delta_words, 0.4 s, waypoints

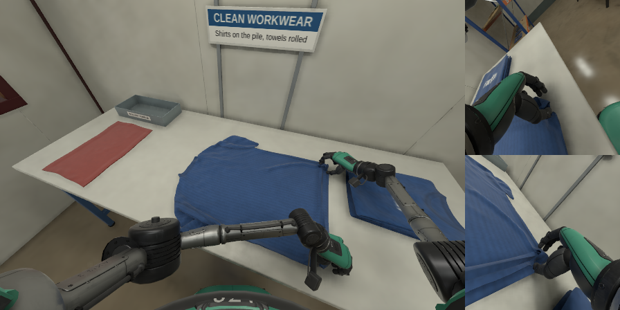R 430 576 496, -16 91 38, -38 -41 83, 35, tips 15 22 124, 24 72 125, 6 72 125, -10 40 66, -21 39 59. L 281 582 114, 7 100 -1, -97 7 25, 34, tips 15 -22 124, 24 -72 126, 6 -72 125, -10 -40 66, -21 -39 59. Base. Head 0 43. Camera 1409, 0 71 71, 100 0 0

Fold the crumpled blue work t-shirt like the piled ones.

R up 77 near 3 tipaway 3 tipleft 2 open 16t500492500i500508500m500508500l500500500 L up 77 near 3 open 17t500508500i500492500m500492500r500500500l500500500 B500500500 E499500
